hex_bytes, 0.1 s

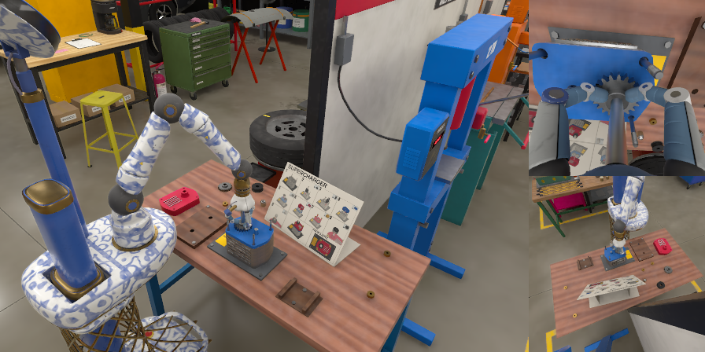R -79 985 1137, -1 100 -2, -44 1 90, 26, tips 0 -21 131, 18 10 131, -18 10 131. Base. Camera 1124, 0 55 83, 100 0 0

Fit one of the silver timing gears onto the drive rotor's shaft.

80C8007E7800800800EC380078D84088D84D87377384D873800800800
